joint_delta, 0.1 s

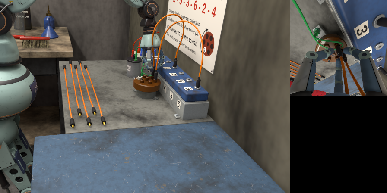R joints 1 42 81 -16 47 70, 615 -62 128, 11 -20 -97, 47 -85 23, 28, tips 0 -21 147, 19 11 147, -19 11 146. Torso joints 322. Base. Camera 192 -1217 552, 30 86 -42, 95 -29 8

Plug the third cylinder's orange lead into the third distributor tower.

R500499498501503499499t500500500i500500500m499501500 B500500500
